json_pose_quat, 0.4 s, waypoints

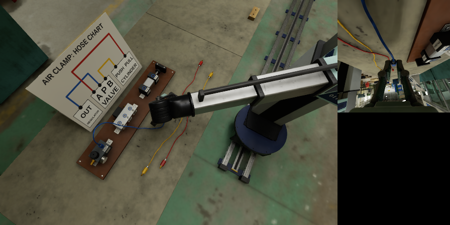R 453 -650 78, -60 -9 -80, -4 -99 15, 15. Base. Camera 773 -520 793, -34 -14 -93, -49 87 4
{"arm": {"position": [0.453, -0.650, 0.078], "rotation": [0.064, 0.947, -0.042, -0.313], "gripper": 0.015}, "base": [0.000, 0.000, 0.000]}

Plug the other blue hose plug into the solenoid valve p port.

{"arm": {"position": [0.509, -0.670, 0.095], "rotation": [0.133, 0.949, -0.231, -0.166], "gripper": 0.000}}
